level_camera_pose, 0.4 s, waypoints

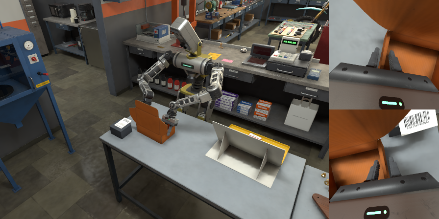R -200 1017 1359, -29 88 -37, -78 0 63, 28. L -16 1017 1210, -29 88 -37, -78 0 62, 28. Base. Camera 1883, -2 56 83, 100 3 0
R450754590471588463422500563028 L496754552471588463422500562028 B500500500

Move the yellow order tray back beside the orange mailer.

R456738602471588463421500562031 L506738561472589463421500562031 B499500500
